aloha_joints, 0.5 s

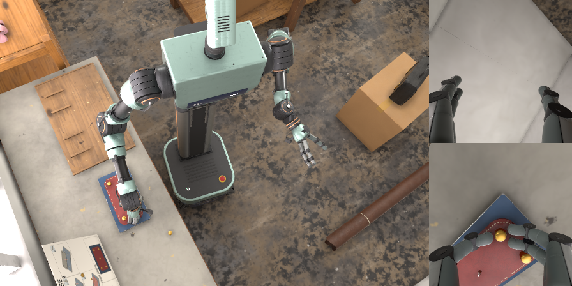R joints -15 30 92 29 -76 34, 334 -413 887, 1 -2 -100, 84 -54 2, 21, tips 0 -20 129, 12 19 131, -12 19 130. L joints -48 25 136 -58 -40 19, 386 370 1171, 90 36 -23, -43 78 -45, 126, tips 0 75 145, 12 -74 147, -12 -74 147. Torso joints 945. Base. Camera 694 -281 2539, -33 17 -93, 31 95 7
[-0.840, 0.435, 2.379, -1.016, -0.702, 0.325, 1.00, 0.000, 0.075, 0.145, 0.012, -0.074, 0.147, -0.012, -0.074, 0.147, -0.256, 0.528, 1.601, 0.508, -1.325, 0.588, 0.17, 0.000, -0.020, 0.129, 0.012, 0.019, 0.131, -0.012, 0.019, 0.130, 0.945, 0.000, 0.000, 0.000]

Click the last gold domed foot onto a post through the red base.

[-0.840, 0.438, 2.379, -1.016, -0.704, 0.327, 1.00, 0.000, 0.075, 0.145, 0.012, -0.074, 0.147, -0.012, -0.074, 0.147, -0.308, 0.559, 1.818, 0.465, -1.383, 0.734, 0.18, 0.000, -0.020, 0.129, 0.012, 0.019, 0.131, -0.012, 0.019, 0.130, 0.945, 0.000, 0.000, 0.000]
